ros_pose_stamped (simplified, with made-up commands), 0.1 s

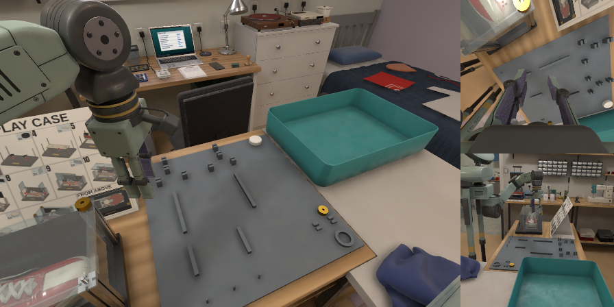R 548 -30 227, 0 0 -100, 86 -50 0, 40. Base. Head -29 41. Camera 230 -40 534, 66 -36 -66, -48 -88 0
pose: {position: {x: 0.5481, y: -0.0301, z: 0.2270}, orientation: {x: 0.867, y: 0.498, z: 0.002, w: 0.001}}
gripper: {position: 0.0402}
base: {forward: 0.0000, left: 0.0000, turn_left: 0.000}
head: {pan: -0.499, tilt: 0.722}

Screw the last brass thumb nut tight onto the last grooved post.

pose: {position: {x: 0.5390, y: -0.0593, z: 0.2200}, orientation: {x: 0.823, y: 0.568, z: -0.002, w: 0.003}}
